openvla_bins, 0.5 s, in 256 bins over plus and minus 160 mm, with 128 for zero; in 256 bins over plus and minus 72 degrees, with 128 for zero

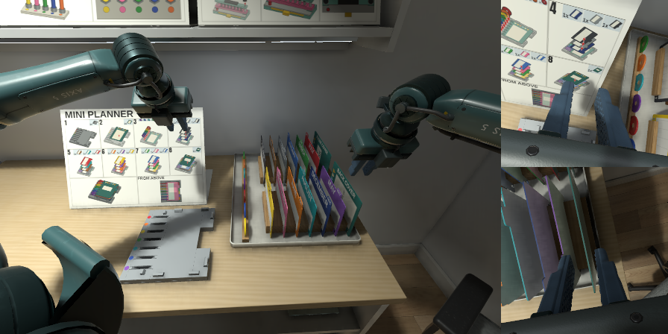R 262 7 510, 0 55 84, 100 -3 2, 24. L -185 -105 544, -2 32 95, 100 -3 3, 24. Base. Head 28 35. Camera 491, 0 -82 -57

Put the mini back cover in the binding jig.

127 161 144 128 128 128 55 128 128 128 128 128 128 55 128 128 128 128 128
